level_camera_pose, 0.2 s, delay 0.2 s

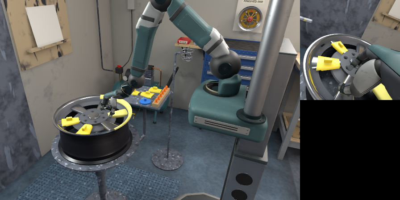R -198 570 940, -26 93 -25, -75 -3 66, 23, tips 15 20 124, 15 74 125, 6 43 74. Base. Camera 698, 1 46 89, 100 -2 0
R450642485474593475425497566023t500500500i500500500m500500500 B500500500

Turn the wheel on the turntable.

R464645482460584464444509583023t500499500i500499500
